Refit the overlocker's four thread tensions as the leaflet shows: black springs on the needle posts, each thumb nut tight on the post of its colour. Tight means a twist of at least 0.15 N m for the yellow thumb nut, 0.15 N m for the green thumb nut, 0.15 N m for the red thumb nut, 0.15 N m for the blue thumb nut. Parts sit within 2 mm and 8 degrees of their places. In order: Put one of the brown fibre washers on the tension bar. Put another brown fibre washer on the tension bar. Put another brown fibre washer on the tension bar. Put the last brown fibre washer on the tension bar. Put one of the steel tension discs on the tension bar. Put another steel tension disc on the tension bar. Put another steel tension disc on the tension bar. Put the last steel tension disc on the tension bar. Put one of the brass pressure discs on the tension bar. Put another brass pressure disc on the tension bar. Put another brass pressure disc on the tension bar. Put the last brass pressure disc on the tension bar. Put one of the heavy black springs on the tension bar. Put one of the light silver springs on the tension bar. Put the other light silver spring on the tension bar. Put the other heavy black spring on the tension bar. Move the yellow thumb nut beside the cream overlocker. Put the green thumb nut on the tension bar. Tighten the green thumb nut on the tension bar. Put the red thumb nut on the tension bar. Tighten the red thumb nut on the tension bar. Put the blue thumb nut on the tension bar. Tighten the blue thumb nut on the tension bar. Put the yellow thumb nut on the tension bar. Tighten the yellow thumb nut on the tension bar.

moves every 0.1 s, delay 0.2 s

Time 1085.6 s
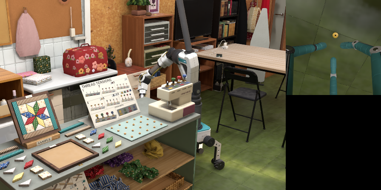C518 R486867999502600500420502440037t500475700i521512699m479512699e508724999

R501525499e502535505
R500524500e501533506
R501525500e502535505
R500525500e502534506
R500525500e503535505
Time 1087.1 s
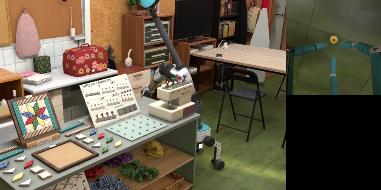C518 R484893999500600500420500441037t500475700i521512699m479512699e513763999

hold
R501501500
R501508500
R502518499
R503530499
R503539498501500500500
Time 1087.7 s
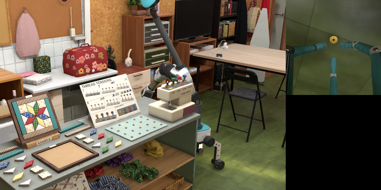C518 R484894999500600499420500441037t500475700i521512699m479512699e514763999

R502540499
R502536498
R501527499
R501520500
R501513501
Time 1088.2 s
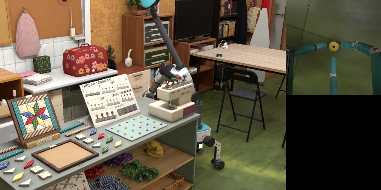C518 R485909999500600500420500441037t500475700i521512699m479512699e518771999

R501509500
R501505500
hold
hold
hold
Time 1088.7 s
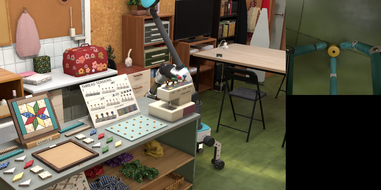C518 R485915999500600500420500441037t500475700i521512699m479512699e519773999

Rt500503500i498499500m502499500
Rt500505500i496498500m504498500
Rt500505500
Rt500505500i497498500m503498500
Rt500505500i497498500m503498500
Rt500505500i497498500m503498500
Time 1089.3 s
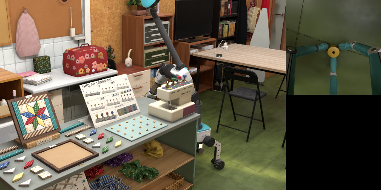C518 R485915999500600500420500441027t500481700i518510699m483510699e519773999

Rt500500499i496498500m499500500
Rt500505498i495497498m506497498
Rt500510497i489493496m512493496
Rt500511497m513493496
Rt500509497i489493496
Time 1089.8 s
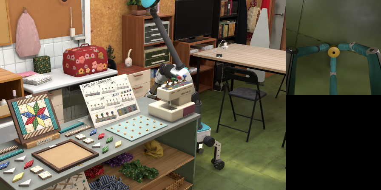C518 R485915999500600500420500441023t500484699i516509699m484510699e519773999

Rm512493496
Ri488493496
Rm513493495
Rt500509497i487492495
Rm514493495
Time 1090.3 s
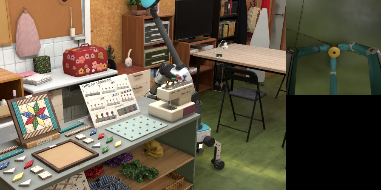C518 R485915999500600500420500441022t500485699i516510699m484509699e519773999

hold
R499497500t500510497i486492495m514492495
R498492499e503497497
R496485498i485491494m515492495e508493496
R496478498499500501500e513487494
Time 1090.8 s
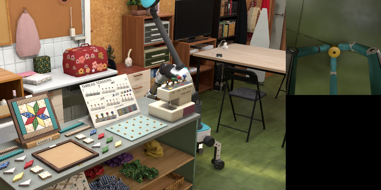C518 R485915999500600500420500441022t500485699i516509699m484509699e519773999

R496472498t500511497m516492494e515481493
R497467499i484491494e516477495
R498464499m517492494e514476495
R500467500e513476494
R500469500e511476493
